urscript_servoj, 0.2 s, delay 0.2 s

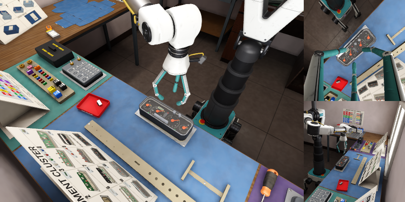R joints 90 48 -97 112 -94 83 -132, 432 -140 175, 0 0 -100, 96 27 0, 60, tips 0 -37 200, 32 18 200, -31 18 200. Torso joints 396. Base. Camera 811 62 684, -49 -38 -79, -62 78 0
servoj([1.5630, 0.8426, -1.6889, 1.9560, -1.6439, 1.4506, -2.2980])
rq_move(168)
set_thumb([0.000, -0.037, 0.200])
set_index([0.032, 0.018, 0.200])
set_middle([-0.031, 0.018, 0.200])
set_torso([0.396])
set_base([0.000, 0.000, 0.0000])

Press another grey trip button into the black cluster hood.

servoj([1.6038, 0.8612, -1.6852, 1.9466, -1.6034, 1.4754, -2.3307])
set_index([0.031, 0.018, 0.200])
set_middle([-0.032, 0.018, 0.200])
set_torso([0.397])
